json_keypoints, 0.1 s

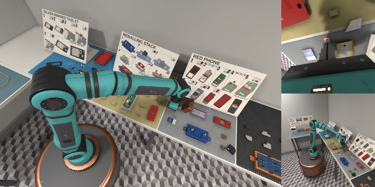R 589 -391 12, 1 -5 -100, 98 20 0, 3. Camera 108 -433 780, 49 29 -82, 58 -81 6
{"arm": {"points": [588.0, -385.2, 132.3, 577.9, -393.7, 12.5, 600.3, -389.0, 12.5]}}

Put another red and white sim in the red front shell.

{"arm": {"points": [587.3, -383.5, 130.8, 575.5, -392.3, 10.9, 601.3, -386.9, 10.9]}}
